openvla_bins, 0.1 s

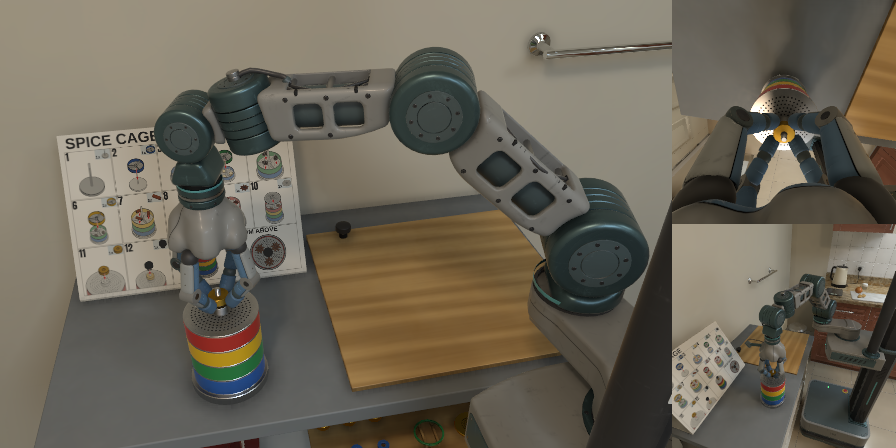R -170 99 881, 2 83 56, 92 21 -34, 25, tips 0 -21 157, 21 0 157, 0 22 157, -23 0 157. Base. Camera 744, -1 -83 -56

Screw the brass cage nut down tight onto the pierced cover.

128 128 128 128 131 130 15 128 128 128 128 128 128 128 128 128 128 128 128 128 128 128
